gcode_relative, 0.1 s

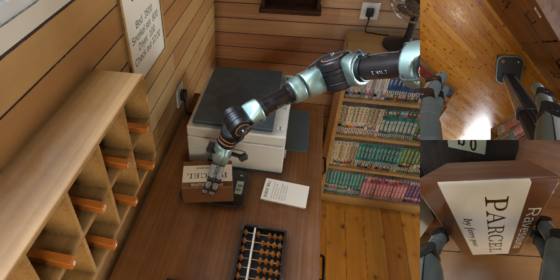R 433 -651 110, 31 -21 -93, 53 85 -1, 114, tips 0 -67 146, 12 65 147, -12 64 147. L 315 324 463, 0 0 -100, 0 -100 0, 126, tips 0 75 145, 12 -74 147, -12 -74 147. Camera 886 135 1026, -39 -66 -65, -85 53 -3

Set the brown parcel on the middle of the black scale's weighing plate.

T1 G91 G1 X-7.0 Y-7.2 Z-3.1 A0.2 B-0.6 C-3.5 S99.3
